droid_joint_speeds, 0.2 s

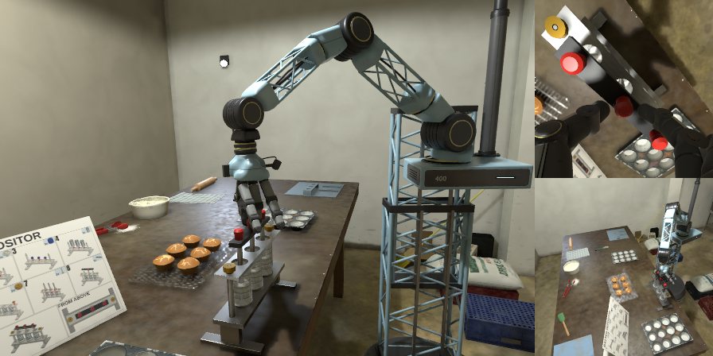R joints 73 47 22 80 -16 56 -77, 477 -663 276, 4 3 -100, 87 50 5, 37, tips 0 -31 176, 30 123 159, 0 29 178, -30 123 159. Torso joints 720. Base. Camera 1361 -529 566, -98 -9 -20, -9 100 -3

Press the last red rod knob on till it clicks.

[0.00, 0.00, 0.00, 0.00, 0.00, 0.00, 0.00, 0.76, 0.000, 0.000, 0.000, 0.000, 0.006, -0.005, 0.000, 0.000, 0.000, 0.000, 0.000, 0.000, 0.000, 0.000, 0.000, 0.00]
